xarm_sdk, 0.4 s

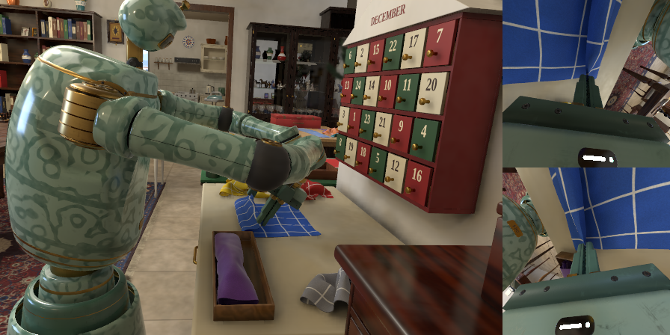R 487 -40 789, -51 0 -86, 86 1 -51, 3. L 486 195 792, -51 -1 -86, -86 1 51, 3. Base. Camera 342 -908 1118, 12 97 -21, 99 -11 6
right.set_servo_cartesian([486.9, -39.5, 789.3, -149.5, -0.3, 90.5])
right.set_gripper_position(22)
left.set_servo_cartesian([486.0, 194.9, 792.3, 149.3, -0.7, -90.2])
left.set_gripper_position(22)
base.move(0.0, 0.0, 0.0)

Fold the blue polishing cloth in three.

right.set_servo_cartesian([496.1, -39.2, 772.2, -142.7, 0.1, 90.5])
right.set_gripper_position(39)
left.set_servo_cartesian([495.4, 194.8, 775.7, 142.6, -0.8, -90.1])
left.set_gripper_position(42)
base.move(0.0, -0.1, 0.0)
